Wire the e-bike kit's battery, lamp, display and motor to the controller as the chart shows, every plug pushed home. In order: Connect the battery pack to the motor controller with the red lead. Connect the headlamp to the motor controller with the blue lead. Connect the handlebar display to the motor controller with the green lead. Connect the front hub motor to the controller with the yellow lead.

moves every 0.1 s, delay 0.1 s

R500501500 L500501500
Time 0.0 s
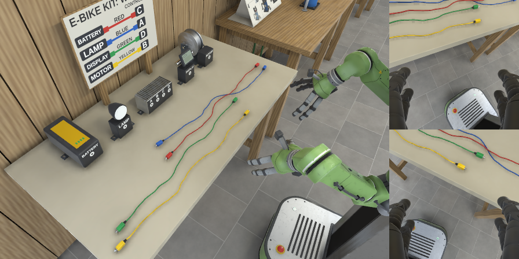C549 R602680448446583516513489599126t518426647i518574647m482574647r482426647e701662417 L565680380484577562588483544126t518574647i518426647m482426647r482574647e640673343

R500499500 L500498500
R500492500e500491500 L500492500e500491500
R500484500e500482500 L500484500e500482500
R500477500e499478500 L500477500e499478500
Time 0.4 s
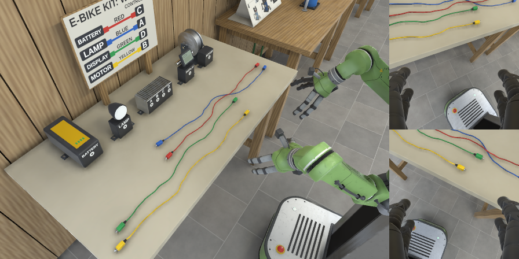C549 R602677448446583516513489599126t518426647i518574647m482574647r482426647e701661417 L565677380484577562588483544126t518574647i518426647m482426647r482574647e639672343

R500475500e498479501 L500475500e497479500
R500476500e499478501 L500476500e498478500
R500478500e500477500 L500479500e500477500
R500481500e501477500 L500481500e502477500
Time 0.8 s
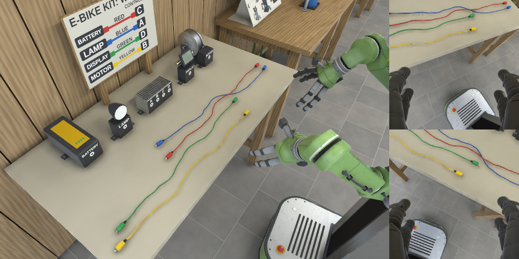C549 R602667448446583516513489599126t518426647i518574647m482574647r482426647e701652418 L565667380484577562588483544126t518574647i518426647m482426647r482574647e639662343

R500486500e503479499 L500486500e505479500
hold
hold
L500501500
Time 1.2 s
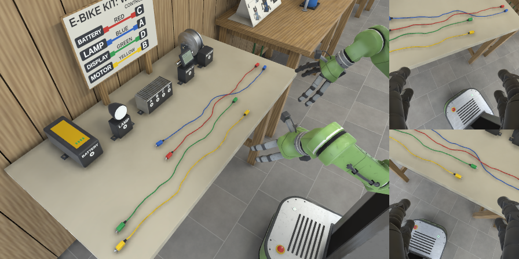C549 R602662448447583516513489599126t518426647i518574647m482574647r482426647e701644417 L565662380484577562588483544126t518574647i518426647m482426647r482574647e640654343

hold
hold
hold
B506505497
B517513493
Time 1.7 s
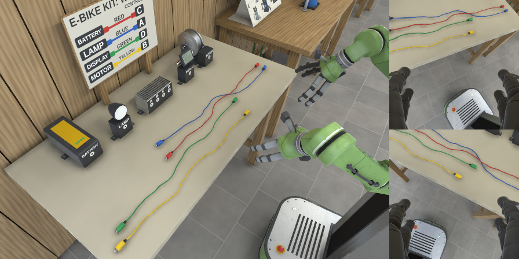C549 R602662448446583516513489599126t518426647i518574647m482574647r482426647e701644417 L565662380484577562588483544126t518574647i518426647m482426647r482574647e640654343

B529521488
B539528484
B546533481
B548535480
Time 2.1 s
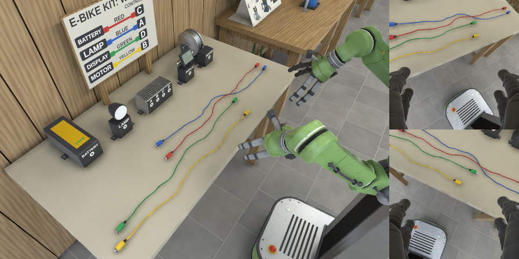C549 R592662448447583518516490598126t518426647i518574647m482574647r482426647e689644415 L553661382486577562590484541126t518574647i518426647m482426647r482574647e625654342

B547534480
B543531481
L503500500 B536525484
B526518489
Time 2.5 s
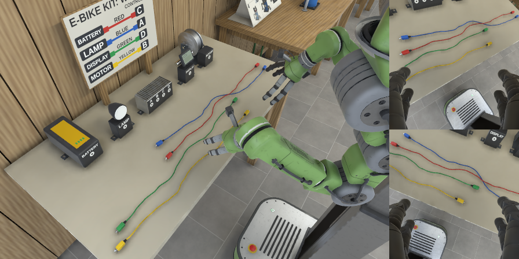C549 R570662449448583521522489597126t518426647i518574647m482574647r482426647e667644410 L527662385490577563592483535126t518574647i518426647m482426647r482574647e599654342

B513510495
hold
hold
hold
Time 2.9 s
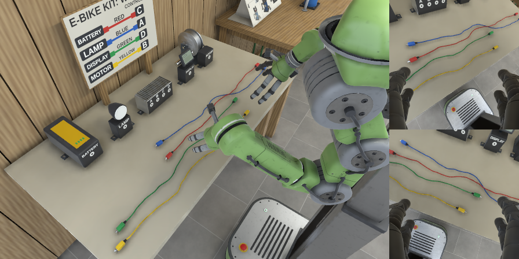C549 R562662450449583522524489596126t518426647i518574647m482574647r482426647e659644409 L518662387492577563593483533126t518574647i518426647m482426647r482574647e590654342

hold
hold
hold
hold
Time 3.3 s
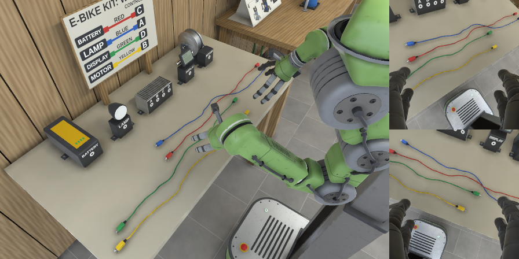C549 R564662450449583522524489596126t518426647i518574647m482574647r482426647e660644409 L520662387491577563593483534126t518574647i518426647m482426647r482574647e590654342

hold
hold
hold
hold
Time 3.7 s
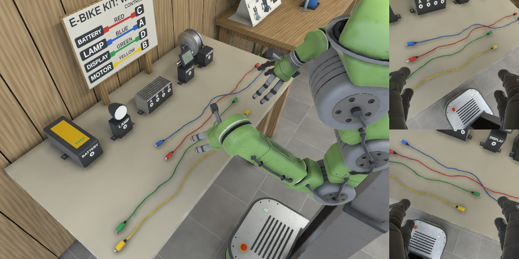C549 R564662450449583522524489596126t518426647i518574647m482574647r482426647e659644409 L520662387491577563593483534126t518574647i518426647m482426647r482574647e590654342

R500502503501501500500
R501503509503503500500
R502504518505506499500
R503505527507510499500
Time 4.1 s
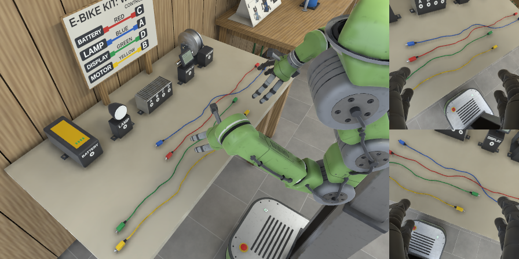C549 R564662452449582524526488596126t518426647i518574647m482574647r482426647e659644409 L520662387491577563593483534126t518574647i518426647m482426647r482574647e590654342

R505505536510513499500
R508505544514515498500
R512503550517517498500
R517499556520519498500
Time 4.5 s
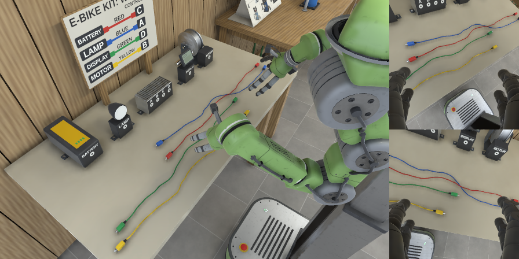C549 R566664467457579544541474587126t518426647i518574647m482574647r482426647e657646409 L520662387491577563593483534126t518574647i518426647m482426647r482574647e590654342

R521495560523520497500e491504498
R524490561526520496500e490504499
R525483559529518496500e489505500
R525477555531516495500e488506500
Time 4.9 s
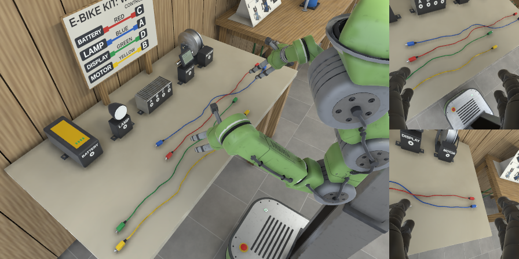C549 R575661493476561575561449561126t518426647i518574647m482574647r482426647e652648408 L520662387491577563593483534126t518574647i518426647m482426647r482574647e590654342

R523471550533514493500e486507502
R518468544535510490500e486507503
R509467537535505487500e485508503
R498469529534501484500e484508505
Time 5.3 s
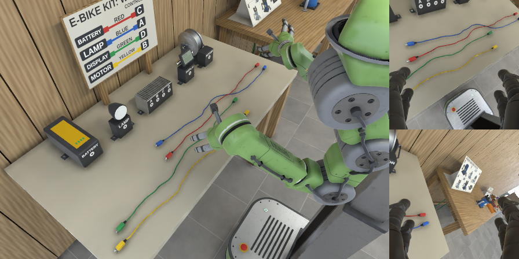C549 R584650513495528596564427524126t518426647i518574647m482574647r482426647e646651408 L520662387491577563593483534126t518574647i518426647m482426647r482574647e590654342

R486474523531496481500e483507506
R472484518527490477500e483506507
R459495514522485473500e483506508
R447508510516481470500e484505511
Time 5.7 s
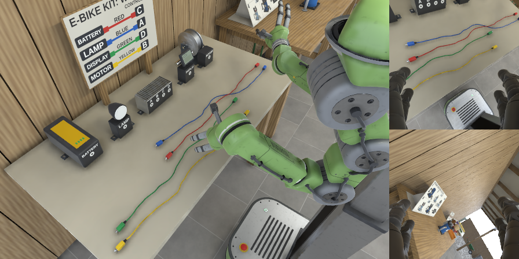C549 R580636526492478597540410484126t518426647i518574647m482574647r482426647e639654411 L520662387491577563593483534126t518574647i518426647m482426647r482574647e590654342

R441522508510478468500e484504512
R442533507503478467500e485502513
R449541506497480466500e486501514
R460543506492484467500e488499514
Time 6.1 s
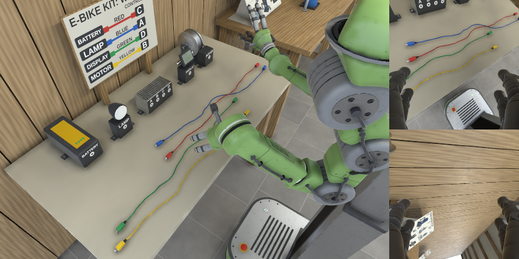C549 R555643530454475585504403474126t518426647i518574647m482574647r482426647e632655416 L520662387491577563593483534126t518574647i518426647m482426647r482574647e590654342

R474545508489490467500e488496515 Le501500500
R486542510488495468500e488495516 Le500501500
R501541514486500468500
R513535516486505470500
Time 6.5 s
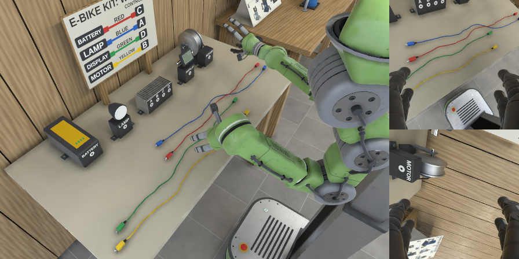C549 R543662533438512577462409484126t518426647i518574647m482574647r482426647e627654422 L520662387491577563593483534126t518574647i518426647m482426647r482574647e590654342

R523530516487509472500
R529525515487511475500
R533519513487513476500
R535513510488514477500
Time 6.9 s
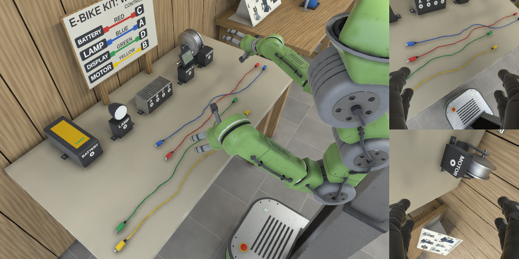C549 R551676540458548577429430505126t518426647i518574647m482574647r482426647e622652429 L520662387491577563593483534126t518574647i518426647m482426647r482574647e590654342

R535507507490514479500
R535503503490514481500
R533498501491513482500
R531494499492512483500
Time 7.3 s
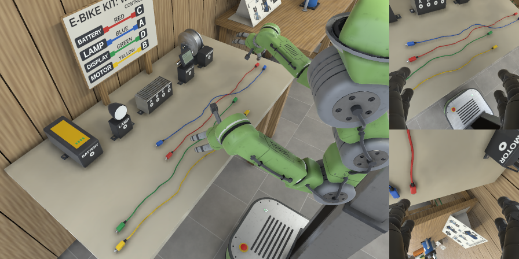C549 R568680543491568573415457530126t518426647i518574647m482574647r482426647e618649436 L520662387491577563593483534126t518574647i518426647m482426647r482574647e590654342

R529492498494512485500
R527490497495512486500
R525488496495511487500
R522486496496509488500
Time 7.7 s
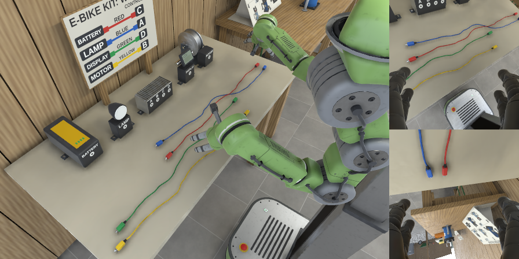C549 R581677543519573566415479548126t518426647i518574647m482574647r482426647e614646440 L520662387491577563593483534126t518574647i518426647m482426647r482574647e590654342

R519488496497508490500
R515489496498507492500
R512490496498506493500
R510492497498504494500
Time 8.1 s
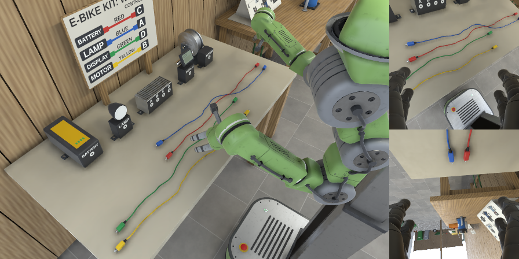C549 R590671541538571559419494559126t518426647i518574647m482574647r482426647e612643443 L520662387491577563593483534126t518574647i518426647m482426647r482574647e590654342

R507495498499503496500
R504498499
hold
hold
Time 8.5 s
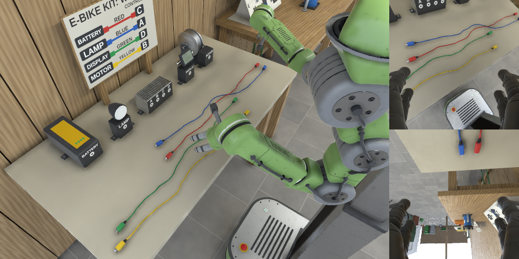C549 R594669540545570556422500562126t518426647i518574647m482574647r482426647e611642445 L520662387491577563593483534126t518574647i518426647m482426647r482574647e590654342

hold
hold
hold
R500501499
hold
R501501499
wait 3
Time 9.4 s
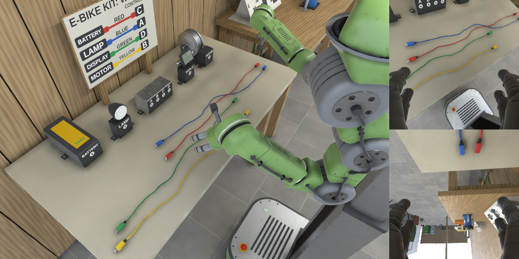C549 R594669540545570556422500562126t518426647i518574647m482574647r482426647e611642445 L520662387491577563593483534126t518574647i518426647m482426647r482574647e590654342

L499501499
L497501499499501501500
L494502499498502503500
L491502500497502505500
L488503500496503506500
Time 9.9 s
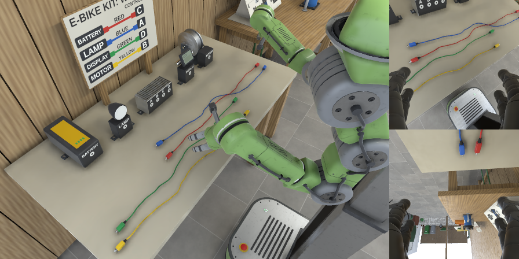C549 R594669540545570556422500562126t518426647i518574647m482574647r482426647e611642445 L518662387490578562594486532126t518574647i518426647m482426647r482574647e589654342

L485502499495504507500
L482502499495505508500
L479502500494505510500
L476501501492506511500
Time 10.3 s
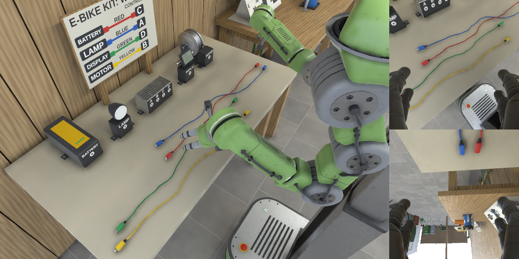C549 R594669540545570556422500562126t518426647i518574647m482574647r482426647e611642445 L510663387485581557596499527126t518574647i518426647m482426647r482574647e583655342

L474500501490508513500
L472500502489510514500
L470500503488511515500
L470501504485512516500
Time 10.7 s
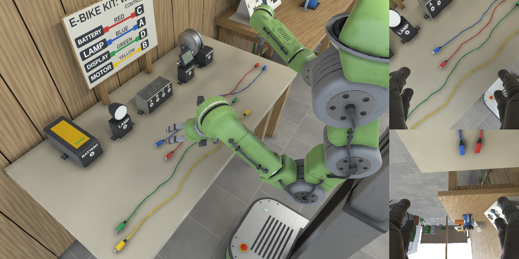C549 R594669540545570556422500562126t518426647i518574647m482574647r482426647e611642445 L499663387477585547597520512126t518574647i518426647m482426647r482574647e574656342

L470503505482514516500
L472505506478517516500
L477509506475520516500
L482514504472521514500
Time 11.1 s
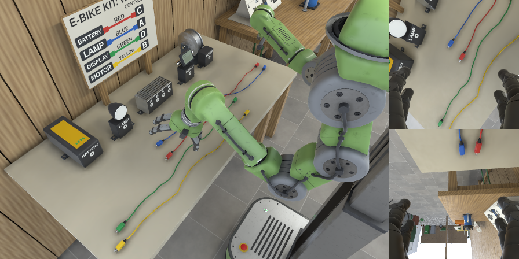C549 R594669540545570556422500562126t518426647i518574647m482574647r482426647e611642445 L486664389465589529589541481126t518574647i518426647m482426647r482574647e564655345

L487517503470522512500
L492518502468524511500
L495518501466526510500
L497516500463527509500
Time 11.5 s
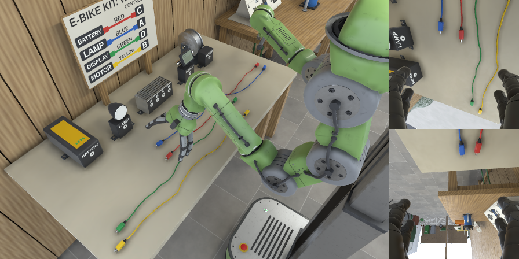C549 R594669540545570556422500562126t518426647i518574647m482574647r482426647e611642445 L480672390455589501568535435126t518574647i518426647m482426647r482574647e561654349

L499512501460528509500
L501507504457529509500
L502500507455530509500
L502493511452530510500
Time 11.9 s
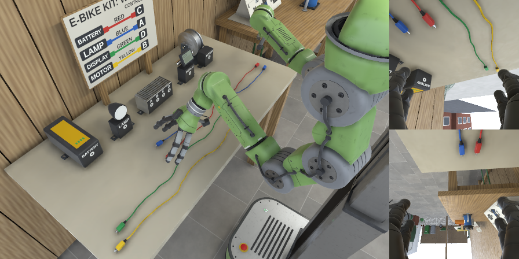C549 R594669540545570556422500562126t518426647i518574647m482574647r482426647e611642445 L479675390439574473530490405126t518574647i518426647m482426647r482574647e562653350

L502485515448531512500
L503475521443531515500
L505466528438531519500
L510459538431531524500
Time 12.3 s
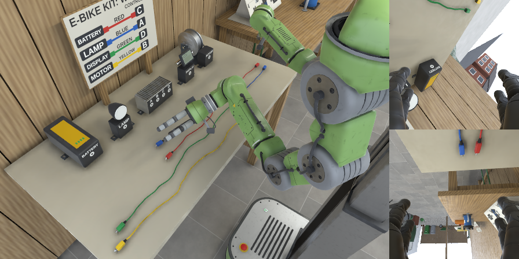C549 R594669540545570556422500562126t518426647i518574647m482574647r482426647e611642445 L479665398413532463499423436126t518574647i518426647m482426647r482574647e564653351

L517458547428530527500
L522467551431526528500
L522482549439523526500
L521497543445520523500
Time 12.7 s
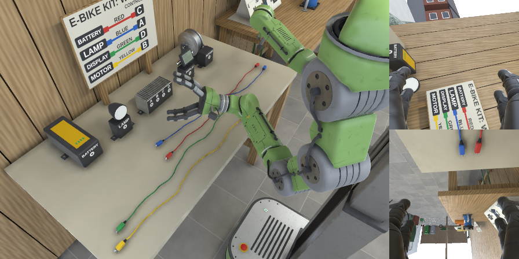C549 R594669540545570556422500562126t518426647i518574647m482574647r482426647e611642445 L486648419403474501525407528126t518574647i518426647m482426647r482574647e567654347

L518508536452517519500
L514517529456516515500
L509523521460515512500
L507527514464514508500
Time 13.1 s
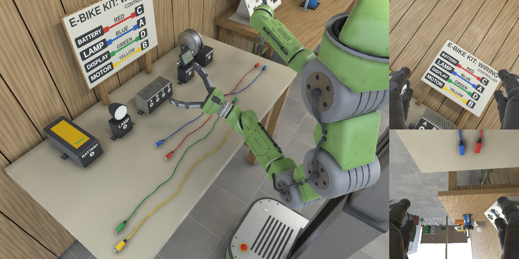C549 R594669540545570556422500562126t518426647i518574647m482574647r482426647e611642445 L493651436417468545556454569126t518574647i518426647m482426647r482574647e570654338

L506528510468514505500
L506527507472515503500
L507525505476515500500
L508522503480515496500
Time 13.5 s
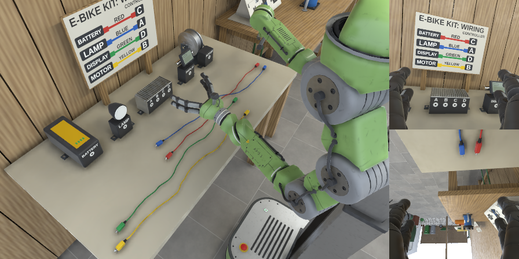C549 R594669540545570556422500562126t518426647i518574647m482574647r482426647e611642445 L497663442431489572572492568126t518574647i518426647m482426647r482574647e574652332

L508517502484514493500
Re500496500 L508514500487513491500e508499498
L506509498488511488500e507503500
Re500499500 L503508494489508485500e506506502
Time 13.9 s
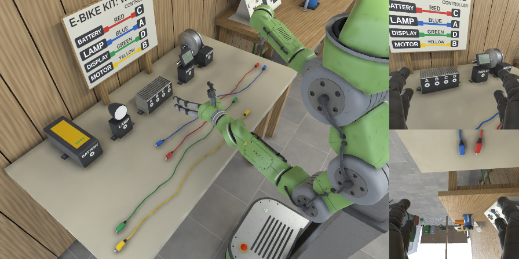C549 R594669540545570556422500562126t518426647i518574647m482574647r482426647e611642444 L501671443447513584584498554126t518574647i518426647m482426647r482574647e578650329

L500506489489505484500
L497506483488501484500
L494506475487497484500
L492507467486492484500
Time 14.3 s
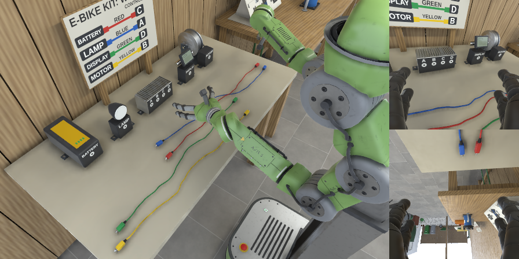C549 R594669540545570556422500562126t518426647i518574647m482574647r482426647e611641444 L501674438457537582585486551126t518574647i518426647m482426647r482574647e580650330

L489506460485488484500
L487504454485485485500
L486503448484482487500
L487501442484479489500
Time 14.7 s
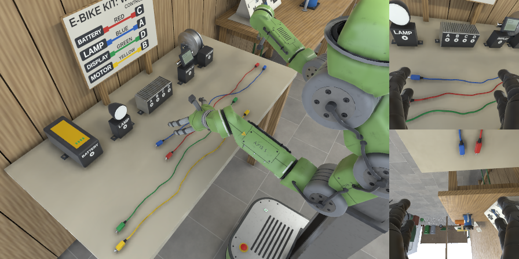C549 R594669540545570556422500562126t518426647i518574647m482574647r482426647e611641444 L496677420455563564570481568126t518574647i518426647m482426647r482574647e583645331

L488498438484476490500
L491497438483476492500
L492496442481479494500
L493499454477488495500
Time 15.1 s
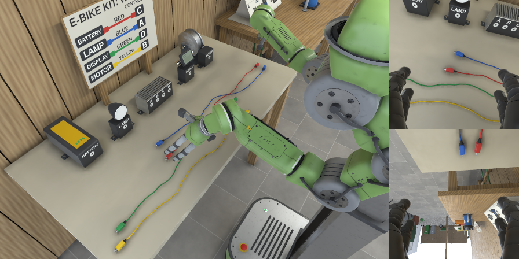C549 R594669540545570556422500562126t518426647i518574647m482574647r482426647e611641444 L491676393449580531542491590126t518574647i518426647m482426647r482574647e586639332

L494505478474502495500
L495510506476516495500
L497511524480524495500
L500509530483526494500
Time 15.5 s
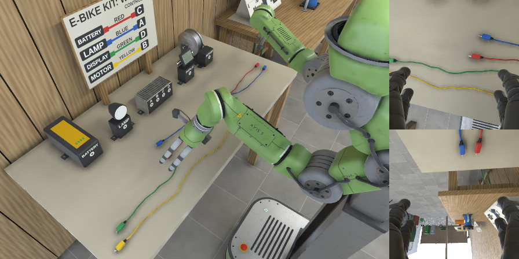C549 R594669540545570556422500562126t518426647i518574647m482574647r482426647e611641444 L489678387456589506549519585126t518574647i518426647m482426647r482574647e578638336

L503507531484526494500
L505504530486525494500
L507502527487525494500
L508500526488524495500
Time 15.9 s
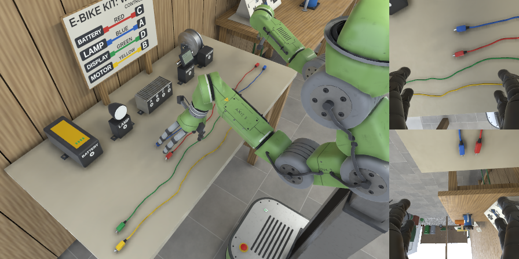C549 R594669540545570556422500562126t518426647i518574647m482574647r482426647e611641444 L490681399465594500578530555126t518574647i518426647m482426647r482574647e567637345

L509498524489523495500
L510496521489523495500
L511495519489522495500
L512495517490521496500
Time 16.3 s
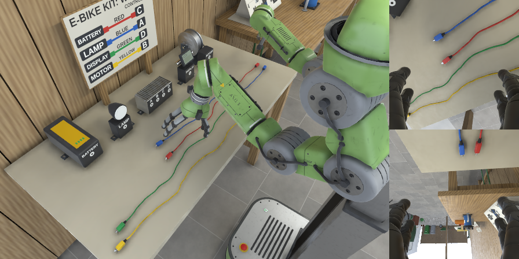C549 R594669540545570556422500562126t518426647i518574647m482574647r482426647e611641444 L494680409471595494593530519126t518574647i518426647m482426647r482574647e561635353

L511494515490520496500
L510494510489518496500
L508494506489516497500
L505495502488515498500
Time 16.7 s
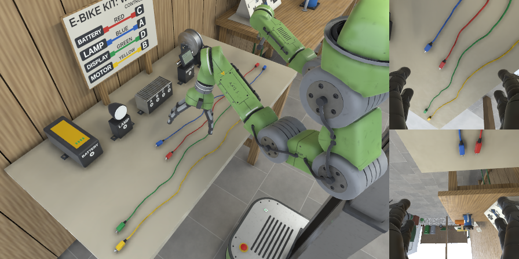C549 R594669540545570556422500562126t518426647i518574647m482574647r482426647e611641444 L499677414473595487596525487126t518574647i518426647m482426647r482574647e557632359

L502495497487514498500
L499495493487513499500
L497495489487512499500
L495495487486510500500
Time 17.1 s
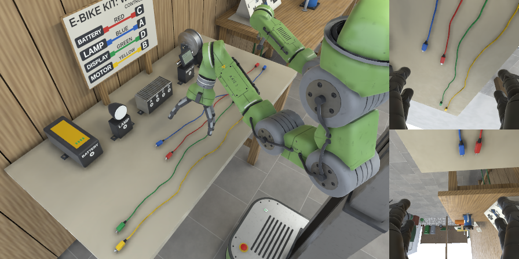C549 R594669540545570556422500562126t518426647i518574647m482574647r482426647e611641444 L499674413471592475591518464126t518574647i518426647m482426647r482574647e556630363

L494495487486509500500
L494495486486508500500
L494495487488506500500
Re500499500 L495495488489505500500e498502504
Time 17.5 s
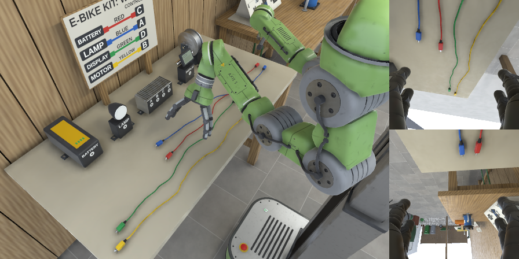C549 R594669540545570556422500562126t518426647i518574647m482574647r482426647e611641444 L496672407468586461586509449126t518574647i518426647m482426647r482574647e555629366

L496496489490504500500e499501503
L496496491492504500500
L497497493494503500500
L499499495496502500500
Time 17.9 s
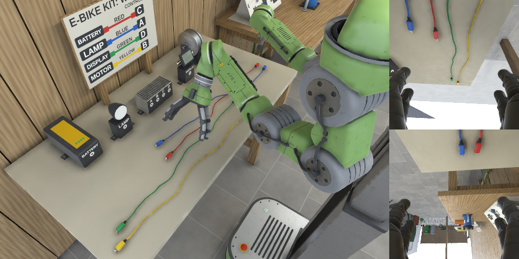C549 R594669540545570556422500562126t518426647i518574647m482574647r482426647e611641444 L494669403465580452582501443126t518574647i518426647m482426647r482574647e554629367

L500499497
L500500498
hold
hold
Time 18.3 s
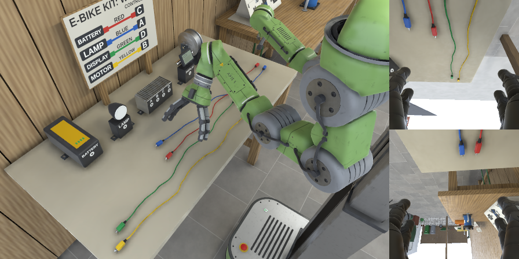C549 R594669540545570556422500562126t518426647i518574647m482574647r482426647e611641444 L494669402465579450582500442126t518574647i518426647m482426647r482574647e554629367

hold
hold
L501501499
L501502498
hold
L501501499
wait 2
R498502501t500506500i500495500m500495500r500505500 L498502501t500494500i500506500m500506500r500494500
R495504503t500511500i500489500m500489500r500511500 L495504503t500489500i500511500m500511500r500489500e497498505
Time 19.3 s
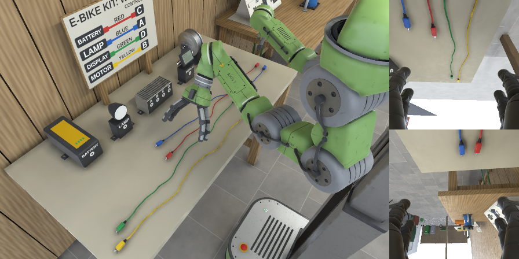C549 R594669540545570556422500562126t518426647i518574647m482574647r482426647e611641444 L494669402465579450582500442126t518574647i518426647m482426647r482574647e555629367

R492508505t500511500i500489500m500489500r500511500 L492508505t500489500i500511500m500511500r500489500e495497507
R490512507t500509500i500489500m500489500r500511500 L490512507500500501500t500491500i500511500m500511500r500489500e494499509
R488517508t500506500i500489500m500489500r500511500e496501505 L489517508t500494500i500511500m500511500r500489500e493505510
R487519509500500500500t500505500i500489500m500489500r500511500 L488519509t500495500i500511500m500511500r500489500
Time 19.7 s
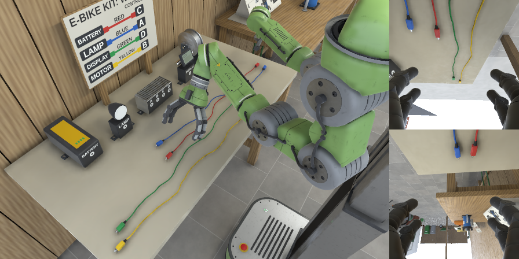C549 R591672542545570556422500563106t518439647i518561647m482561647r482439647e609641447 L491672404465579450582500442106t518561647i518439647m482439647r482561647e552628370

R487521508t500505500i500489500m500489500r500511500 L488522509t500495500i500511500m500511500r500489500
R488523508t500507500i500489500m500489500r500511500 L489523508t500493500i500511500m500511500r500489500
R490523507t500508500i500489500m500489500r500511500 L490523506t500492500i500511500m500511500r500489500
R491521506t500508500i500489500m500489500r500511500 L492521505t500492500i500511500m500511500r500489500
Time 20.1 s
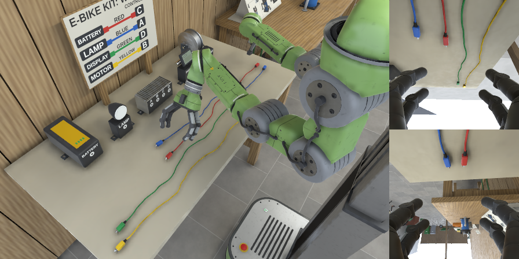C549 R585681546545569556422501563085t518446647i518547647m482547647r482453647e604640451 L485681408465579449582500443085t518554647i518453647m482453647r482547647e549631374

R493518504t500508500i500489500m500489500r500511500 L494519505500501500500t500491500i500512500m500512500r500488500
R494516503t500509500i500488500m500488500r500512500 L495516504t500491500i500512500m500512500r500488500
R496513502t500509500i500488500m500488500r500512500 L496513502t500491500i500512500m500512500r500488500
R497510501t500510500i500487500m500487500r500513500 L497510501t500490500i500513500m500513500r500487500
